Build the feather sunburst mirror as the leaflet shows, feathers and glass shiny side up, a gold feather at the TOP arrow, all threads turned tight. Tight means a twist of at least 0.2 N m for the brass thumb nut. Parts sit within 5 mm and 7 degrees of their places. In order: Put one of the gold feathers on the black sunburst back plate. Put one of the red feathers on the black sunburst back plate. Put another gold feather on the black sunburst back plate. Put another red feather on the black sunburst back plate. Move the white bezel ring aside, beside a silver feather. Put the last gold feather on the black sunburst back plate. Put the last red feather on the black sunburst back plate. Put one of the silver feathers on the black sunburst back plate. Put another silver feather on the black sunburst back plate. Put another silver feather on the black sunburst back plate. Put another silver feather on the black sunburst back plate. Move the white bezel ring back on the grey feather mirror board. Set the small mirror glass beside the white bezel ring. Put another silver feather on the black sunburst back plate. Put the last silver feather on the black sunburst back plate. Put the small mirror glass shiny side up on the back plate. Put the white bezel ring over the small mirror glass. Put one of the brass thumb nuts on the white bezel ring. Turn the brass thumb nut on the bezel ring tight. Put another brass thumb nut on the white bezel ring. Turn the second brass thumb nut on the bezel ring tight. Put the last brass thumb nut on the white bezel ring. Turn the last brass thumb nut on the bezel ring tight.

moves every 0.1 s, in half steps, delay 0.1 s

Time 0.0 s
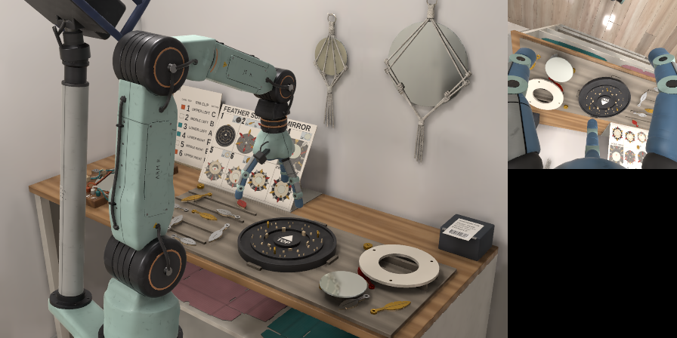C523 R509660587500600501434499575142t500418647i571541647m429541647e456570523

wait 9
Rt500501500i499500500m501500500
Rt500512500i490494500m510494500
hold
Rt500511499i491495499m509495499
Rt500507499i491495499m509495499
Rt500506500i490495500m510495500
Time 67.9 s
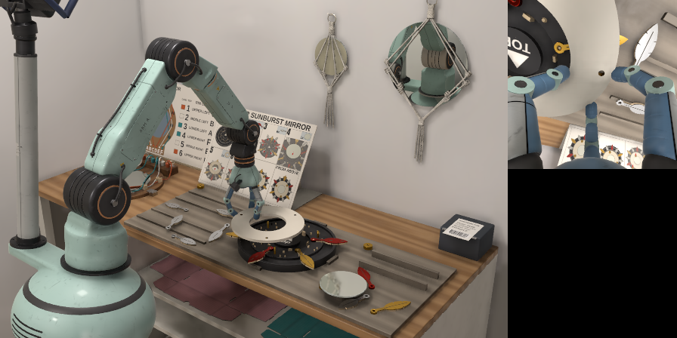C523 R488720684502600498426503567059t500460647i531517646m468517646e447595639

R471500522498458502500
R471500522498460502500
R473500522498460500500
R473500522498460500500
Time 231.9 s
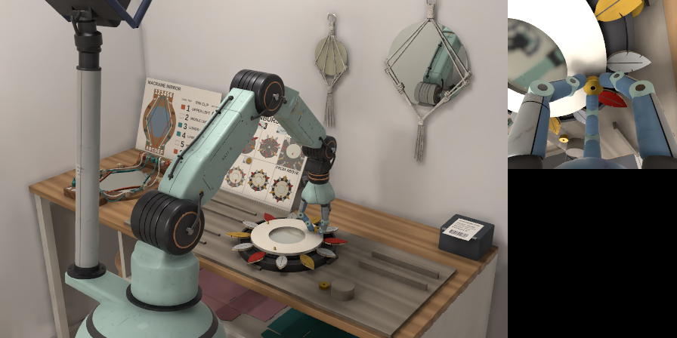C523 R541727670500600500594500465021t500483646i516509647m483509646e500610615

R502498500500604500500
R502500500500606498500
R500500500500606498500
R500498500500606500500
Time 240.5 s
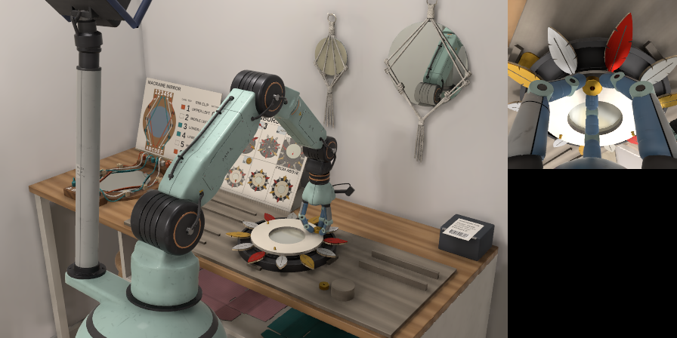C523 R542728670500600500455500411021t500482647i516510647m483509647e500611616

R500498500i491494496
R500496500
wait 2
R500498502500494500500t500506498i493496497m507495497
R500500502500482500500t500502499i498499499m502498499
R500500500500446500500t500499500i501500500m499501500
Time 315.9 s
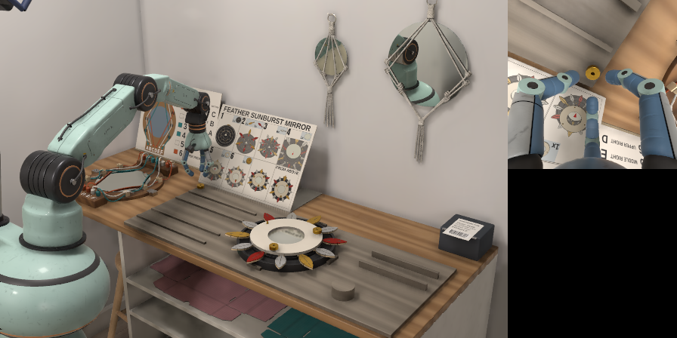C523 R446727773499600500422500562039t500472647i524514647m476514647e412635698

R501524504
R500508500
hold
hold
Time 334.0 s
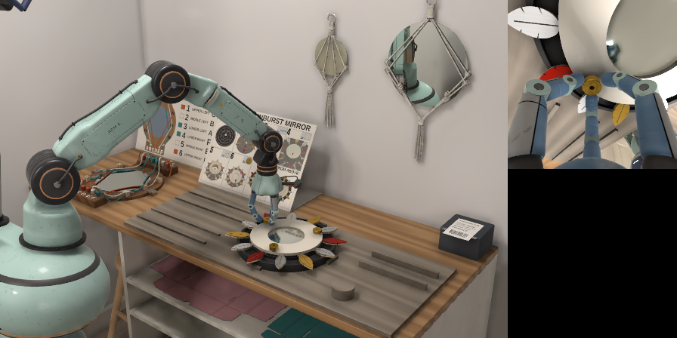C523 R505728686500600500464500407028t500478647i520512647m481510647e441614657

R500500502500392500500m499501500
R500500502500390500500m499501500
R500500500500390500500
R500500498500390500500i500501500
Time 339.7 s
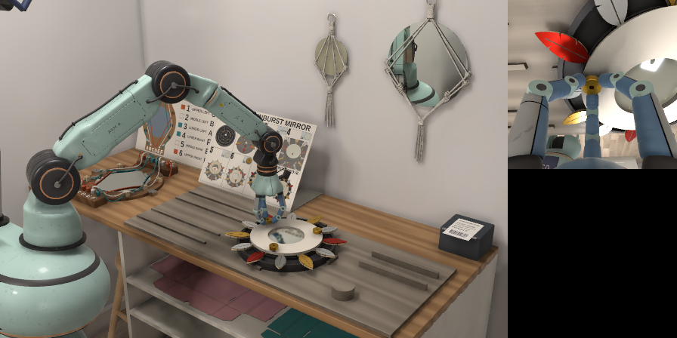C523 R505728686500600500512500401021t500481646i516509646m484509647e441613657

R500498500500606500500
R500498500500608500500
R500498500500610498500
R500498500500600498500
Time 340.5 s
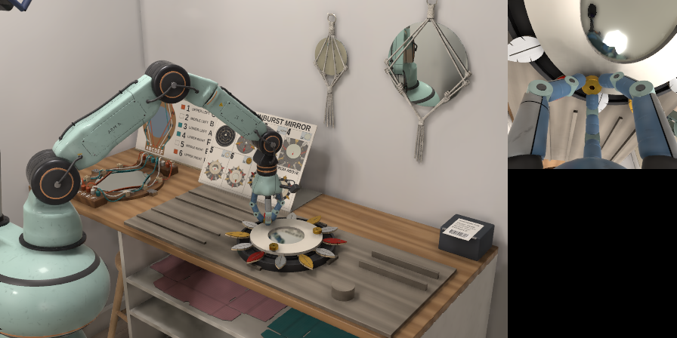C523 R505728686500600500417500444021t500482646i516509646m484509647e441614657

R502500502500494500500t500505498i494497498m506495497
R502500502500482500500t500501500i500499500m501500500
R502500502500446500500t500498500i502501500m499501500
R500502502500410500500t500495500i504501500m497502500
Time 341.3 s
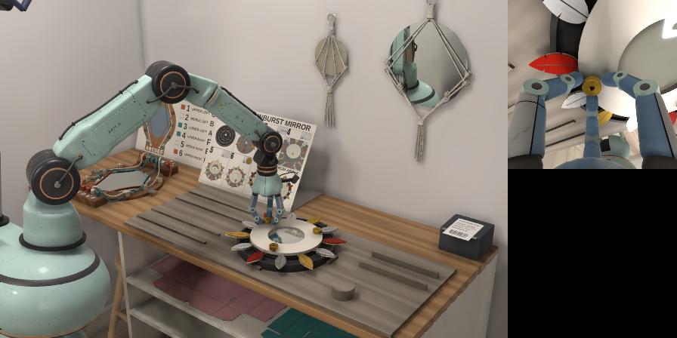C523 R506728686500600500505500400029t500477646i519511646m480511647e441614657

R500500500500390500500t500499500
R500500500498392500500t500499500
R500500500498390500500
R500500500500390502500
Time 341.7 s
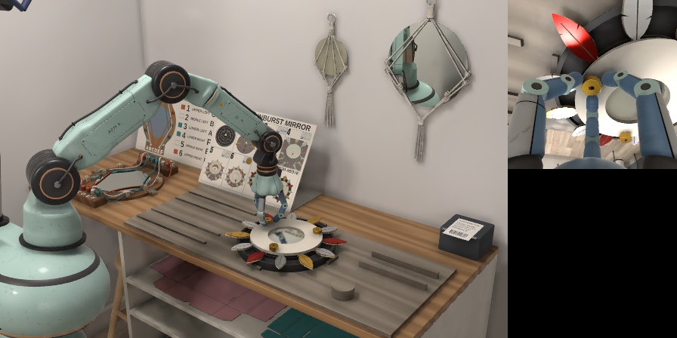C523 R506728686501600500578499437031t500477646i520512646m479512646e441614657

R500500500500392502500
R500500500500392500500
R500500500500390500500
R500500500498390500500
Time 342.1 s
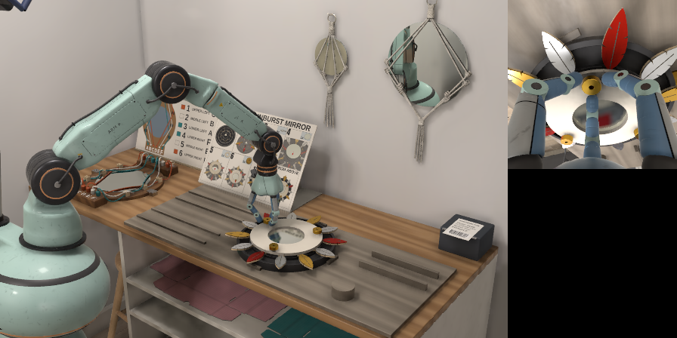C523 R506728686500600500599499516031t500477646i520512646m479512646e441614657

R500500500498392500500
R500500500500390502500m501500500
R500500500500390502500
R500500500500390500500
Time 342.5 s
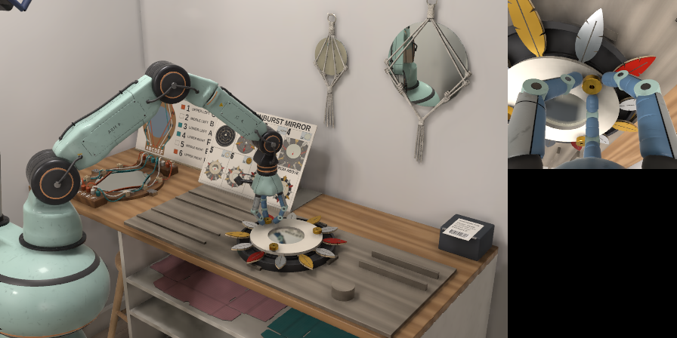C523 R506728686500600500555500584030t500477646i520512646m480512646e441614657

R500500500500392500500
R500500500500392500500
R500500500498392500500
R500500500498390500500
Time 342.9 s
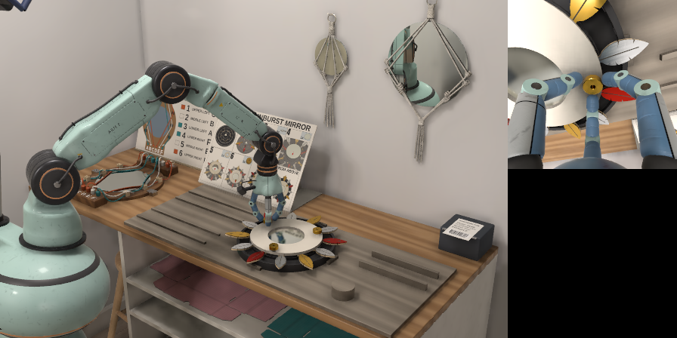C523 R506728686500600500475500597030t500477646i520512646m480512646e441614657

R500500500500390500500
R500500500500390500500
R500500500500390500500
R500500500500390500500
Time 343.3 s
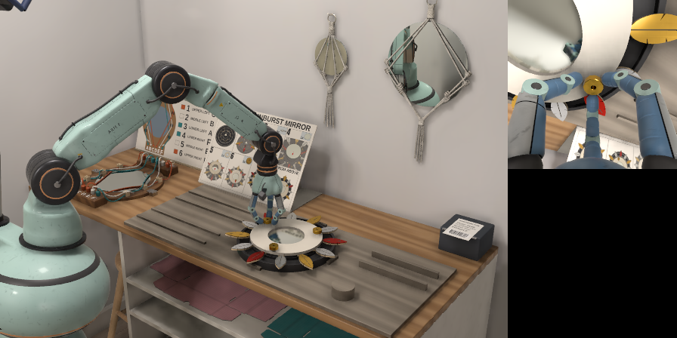C523 R506728686500600500411500546030t500477646i520512646m480512646e441614657

R500500500500390500500
R500500500500398500500
R500500500500436500500
hold
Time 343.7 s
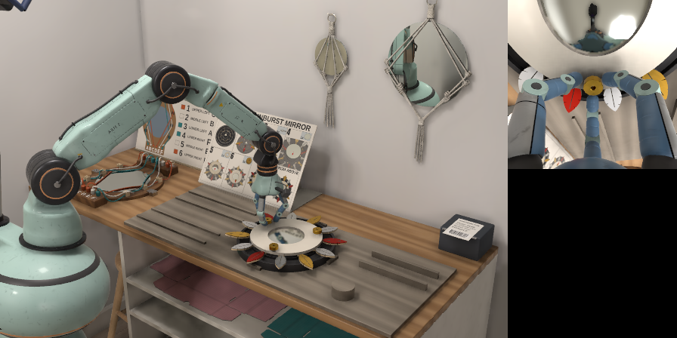C523 R506728686500600501402500479030t500477646i520512646m480512646e441614657

hold
hold
R500500500500504500500t500505500i497498500m504497500
R500500500500508500500
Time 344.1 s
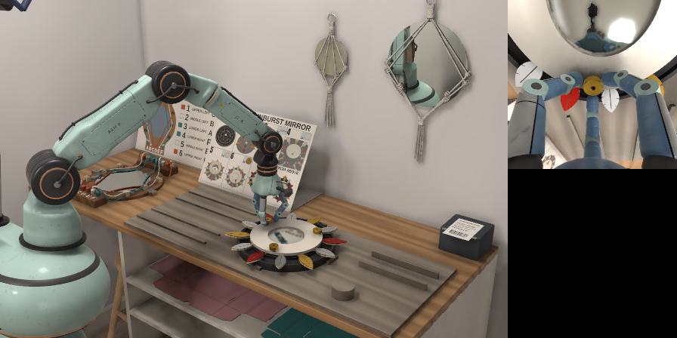C523 R506728686500600501402500479029t500477646i519511646m480512646e441614657

R500500500500518500500
R500500500500532500500t500505500i497498500
R500500500500562500500t500502499i498499499m503498499
R500500500500592500500t500505498i493497497m507495497
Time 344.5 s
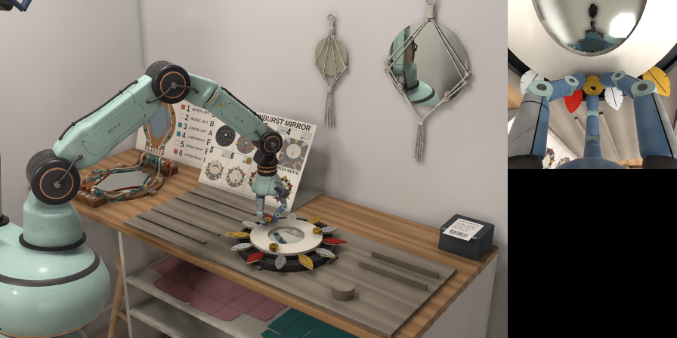C523 R506728686500600501400500507023t500482647i518509647m483511647e441614657

R500500500500606500500t500507496i488496494m511492494
R500500500500608500500t500509496i487495494m512492493
R500500502500608500500
R500500502500608500500
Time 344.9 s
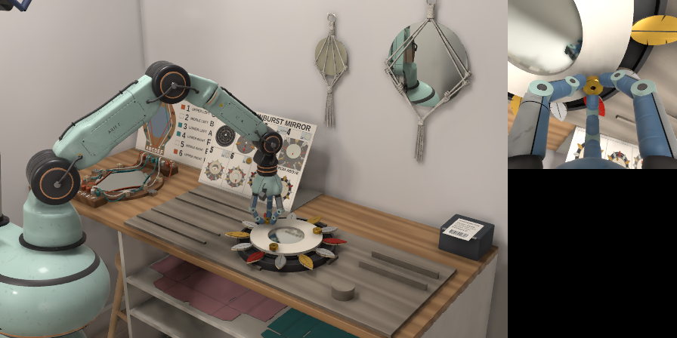C523 R506728686500600500437500578021t500483646i517508646m485510646e441614657

R500500502500606500500i487497494
R500498502500608500500
R500498502500610498500
R502500502500608498500
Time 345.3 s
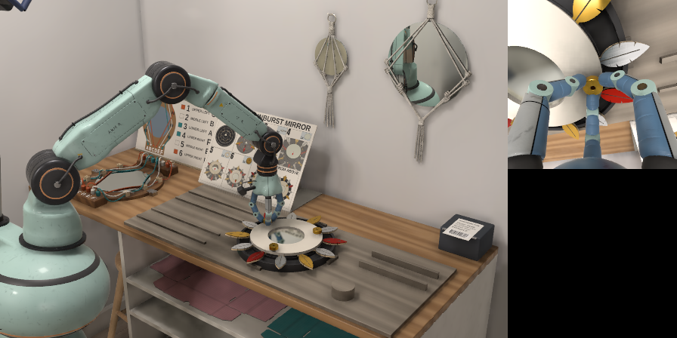C523 R505728686500600500514500599020t500482646i517508646m484509646e441614657

R502498502502608500500
R502498502502610500500
R502498502500608500500
R502498502500608498500i487498495m510493495
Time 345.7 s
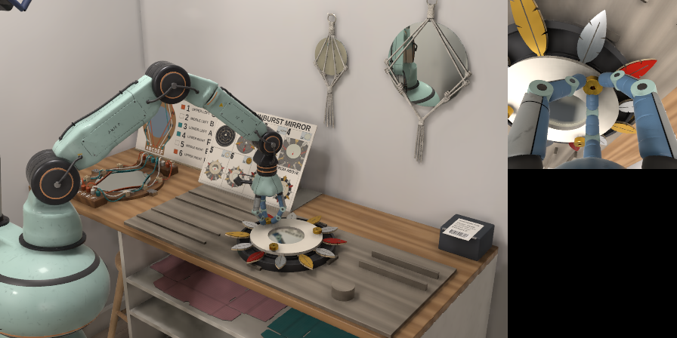C523 R505728686500600500582500557020t500482646i517508645m484509646e441614657

R502498500502608498500
R502498500502608498500
R502498500500608500500
R502498500500606500500
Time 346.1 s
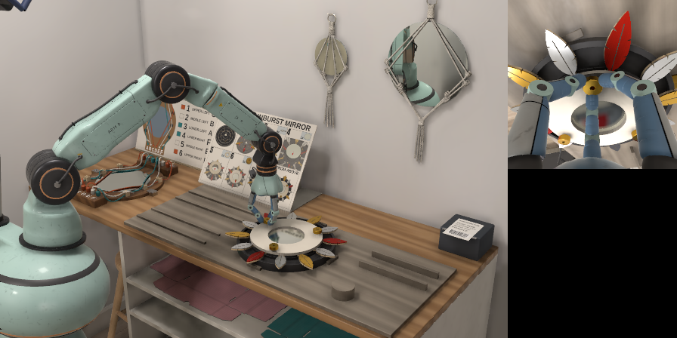C523 R505728686500600500598500478021t500482646i516509646m483509646e441614657

R502498500500608498500
R502498498500608498500
R502498498502608500500i488498495m512493494
R502498498502610500500
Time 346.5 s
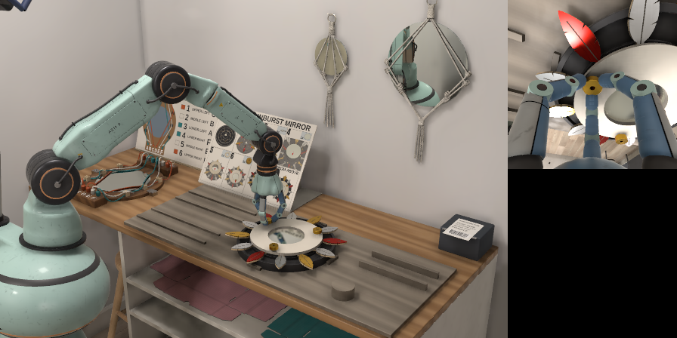C523 R505728686500600500550500414021t500482646i516509646m483509646e441614657

R502498498500608498500
R500498498500608498500
R500498498500606500500
R500498498500608500500
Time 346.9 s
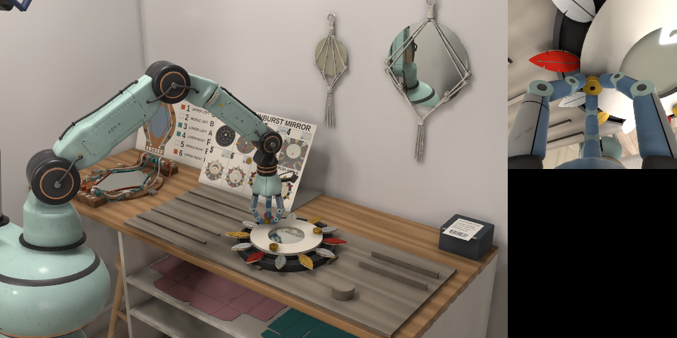C523 R506728686500600500472500404021t500482646i516509646m483509646e441614657

R500498498500608500500
R500498500500600500500t500509496m513494494
R500498500500564500500
hold
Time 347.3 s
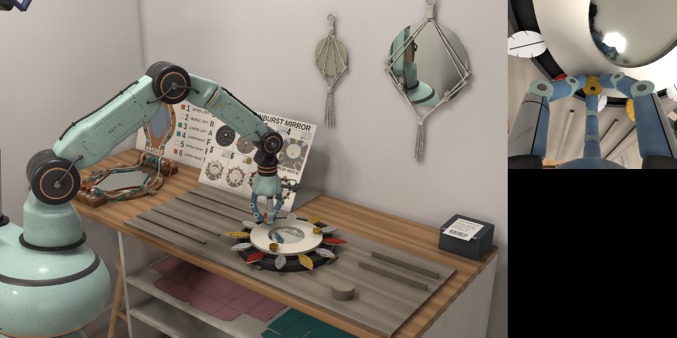C523 R506728686500600500418500443021t500483646i516510646m483509647e441614657

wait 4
R498496500
hold
hold
R496498501500496500500t500506497i491497496m510495495
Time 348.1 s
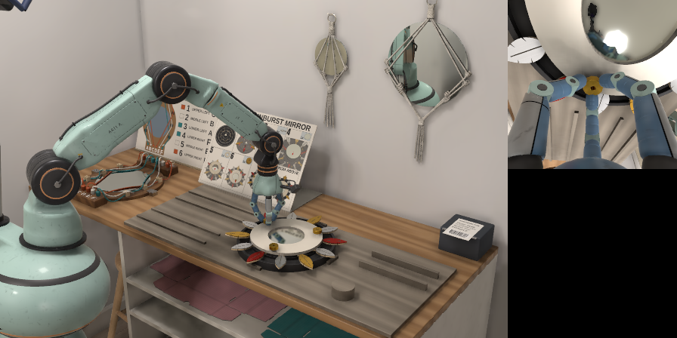C523 R506728686500600500417500444021t500483646i516510646m483509647e441614657

R496498499500484500500t500502499i497499499m504498499
R496498499500448500500t500499500i501501500m499501500
R498498500500412500500t500497500i503502500m497502500
R498500500500396500500m497503500
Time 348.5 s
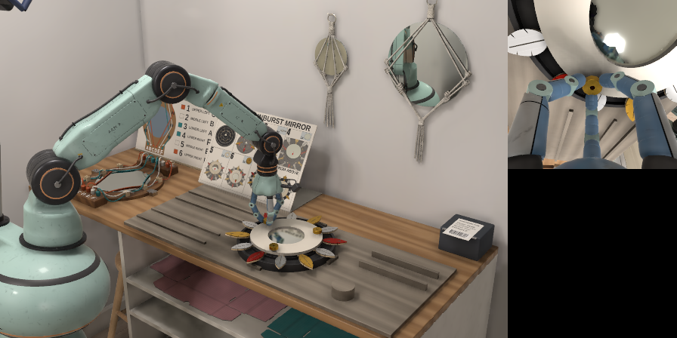C523 R505728686500600500435500424024t500480647i517510646m482509647e441614657

R498500500500394500500
R500500500498396500500t500498500
R500500500498396500500
R500500500500396500500
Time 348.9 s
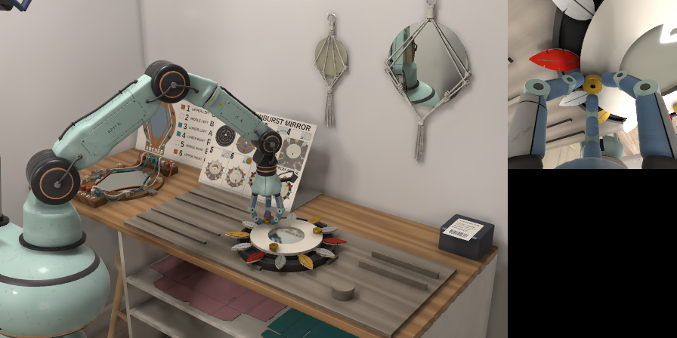C523 R505728686500600500510500401029t500478646i519511646m480511647e441614657

R500500500500396500500i501500501
R500500498500394500500
R500500500500396502500
R500500500500394502500t500499500
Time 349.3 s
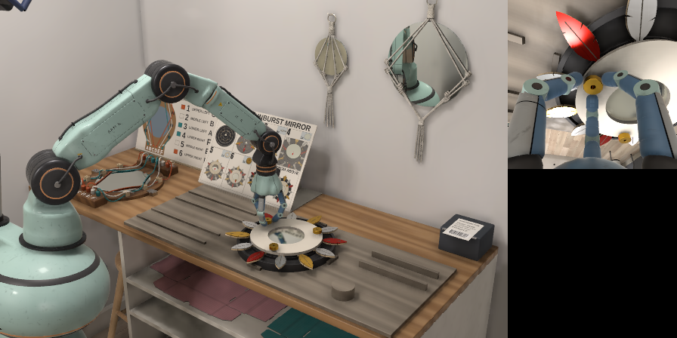C523 R505728686501600500578500438030t500477646i520511647m480512647e441613657

R500502500500394500500
R502500500500396500500
R500500500498396500500
R500500500498394500500
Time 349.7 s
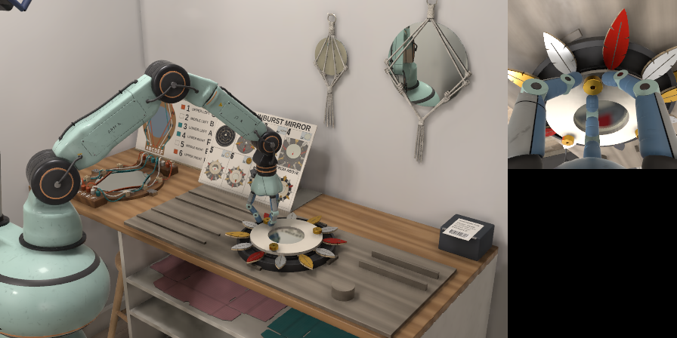C523 R505728686500600500599500513031t500476646i520511647m480512647e441614657

R500500500500394500500
R500500500500396500500
R500500500500396500500
R500500500498396502500
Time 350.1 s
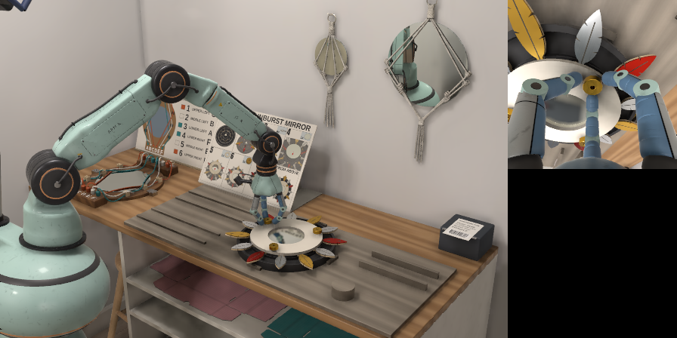C523 R505728686501600500559499581031t500476646i520511647m480512647e441613657

R500500500498394500500
R500500500500394500500
R500500500500394500500
R500500500500396500500
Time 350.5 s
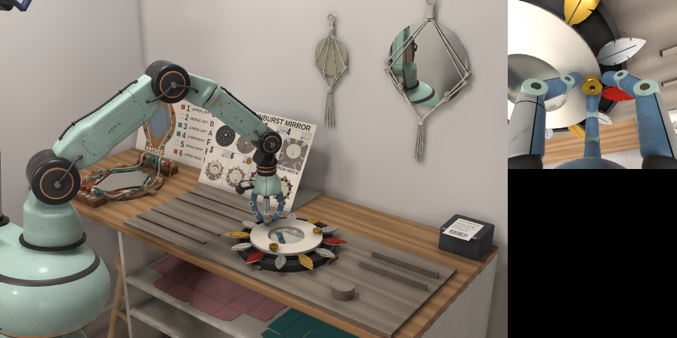C523 R505728686500600500482500598031t500476646i520511647m480512647e441614657

R500500500498396500500
R500500500498396500500
R500500500500394500500
R500500500500396500500
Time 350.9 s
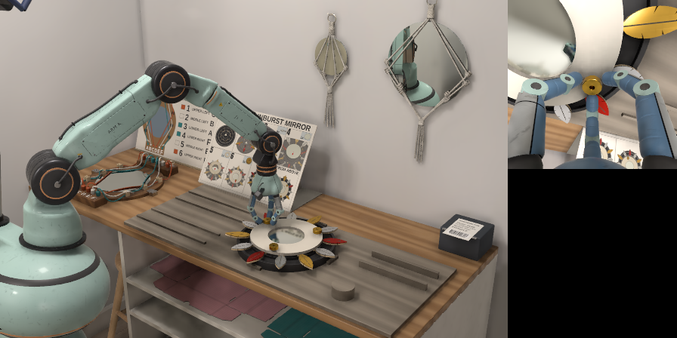C523 R505728686500600500417500556031t500476646i520511647m480512647e441614657

R500500500500404500500
R500500500500440500500
R500500500500478500500
hold
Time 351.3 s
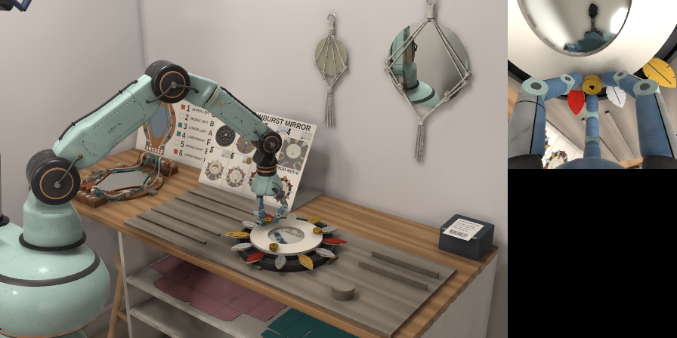C523 R505728686500600500400500503031t500476646i520511647m480512647e441613657

hold
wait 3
R500502500
hold
hold
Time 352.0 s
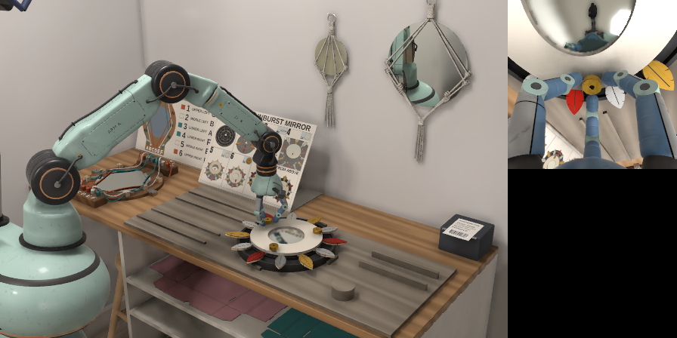C523 R505728686500600500400500502031t500476646i520511647m480512647e441614657

hold
R500500500500504500500t500505500i495497500m505497500
R500500500500508500500
R500500500500518500500t500505500i495497500m505497500
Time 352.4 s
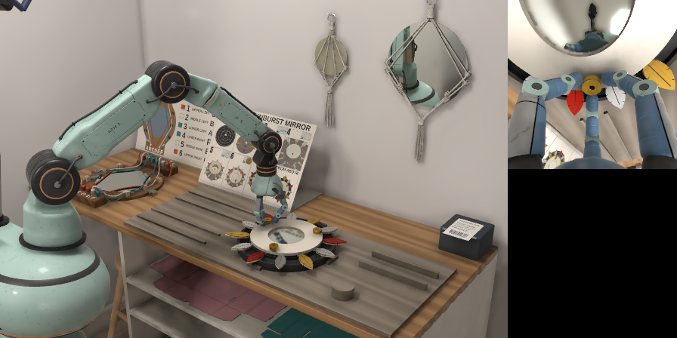C523 R505728686500600500400500505025t500479647i518510647m482510647e441614657

R500500500500532500500t500499500i499500499m505497499
R500500500500560500500t500503498i494497497m505497497
R500500500500586500500t500509496i488494494m511493494
R502500500500598500500t500512495i485492493m513490492
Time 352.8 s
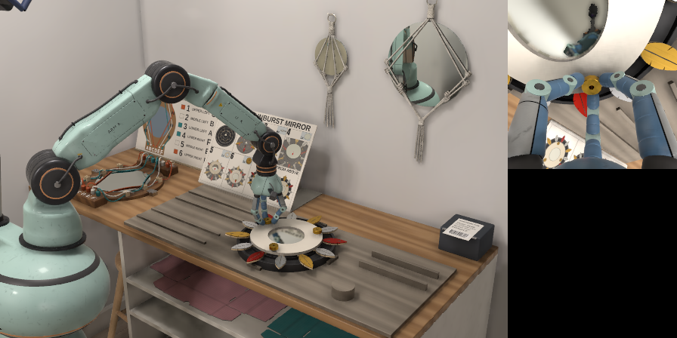C523 R505728686500600500412500548021t500480646i516509646m485510647e441614657

R502500500500600500500t500513494i485492492m514489491
R502498500500602500500t500513494i484491491m515488490
R502498500500602500500t500514494i484490491m516487490
R500498498500600500500
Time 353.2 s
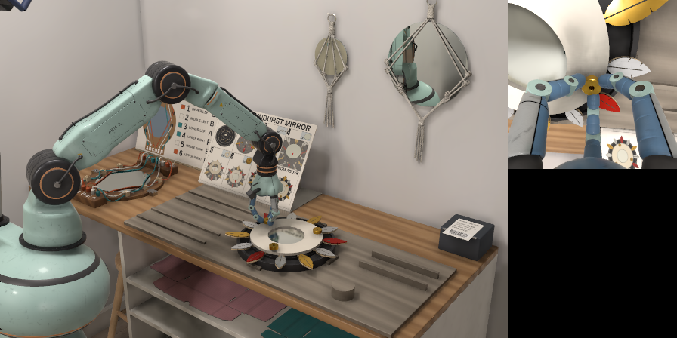C523 R505728686500600500470500595020t500481646i515509646m486510646e441614657

R500498498500600498500
R500498498500600498500
R500498498502598500500m515486490
R500498498502580500500
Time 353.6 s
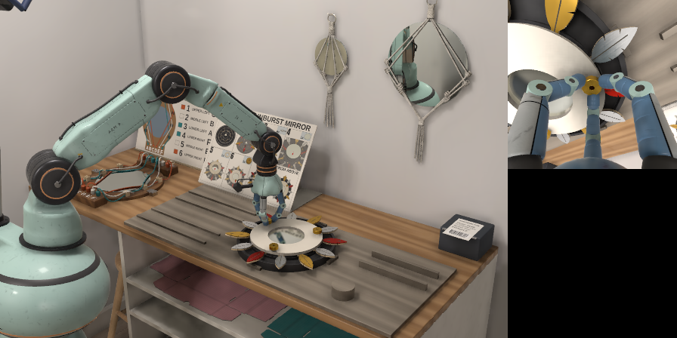C523 R505728686500600500543500590020t500482646i515509646m485510646e441614657

R500498498500562500500
R500498498500554500500
R500498498500552500500
R498498498500552500500
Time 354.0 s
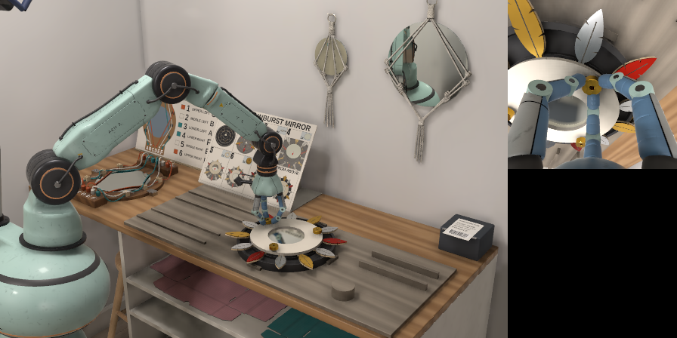C523 R505728686500600500578500563020t500482646i515509646m486510646e441614657

R498498498500552500500m514485490
R498498498500552500500
R498498498500550500500
R498498498500538500500m514483490
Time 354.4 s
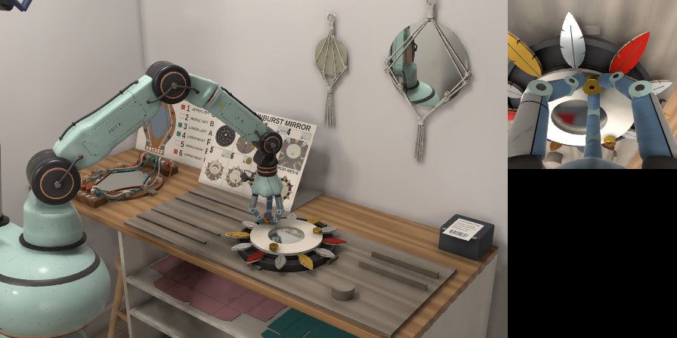C523 R506728686500600500596500529020t500481646i515508646m486511646e441614657

R498498500500524500500
R500500500500496500500
Ri482492491m512482490
hold
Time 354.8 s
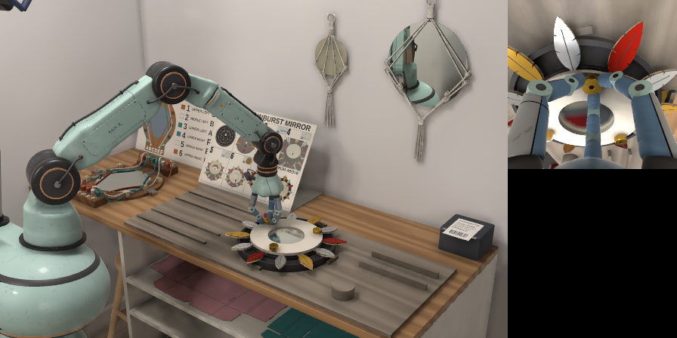C523 R506728686500600500597500524020t500481646i515508646m486510646e441614657

hold
hold
R498500500500512500500
R498500500500524500500
R498500500500528500500
